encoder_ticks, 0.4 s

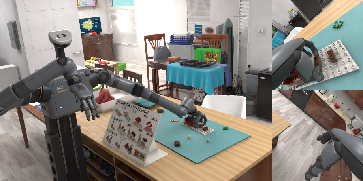R joints 75 67 -39 115 -108 97 -122, 494 -104 409, 0 0 -100, 100 0 0, 96, tips 17 -13 122, 29 106 123, 6 107 125, -18 107 121. L joints 5 61 -12 66 26 -69 91, 434 734 26, 0 1 -100, 4 -100 -1, 15, tips 17 -25 107, 26 -66 109, 6 -45 63, -14 -43 56. Torso joints 755. Base. Camera 1560 -650 862, -76 58 -30, 63 78 -8
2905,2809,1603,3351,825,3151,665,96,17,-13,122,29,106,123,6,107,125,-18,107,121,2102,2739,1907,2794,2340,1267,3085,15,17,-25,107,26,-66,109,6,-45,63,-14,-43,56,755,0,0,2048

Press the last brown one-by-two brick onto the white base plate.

2904,2810,1604,3350,825,3150,663,96,17,-13,122,29,106,124,6,107,125,-18,107,121,2061,2744,1943,2831,2350,1285,3106,0,20,-40,102,25,-49,100,6,-45,63,-13,-43,56,755,0,0,2048
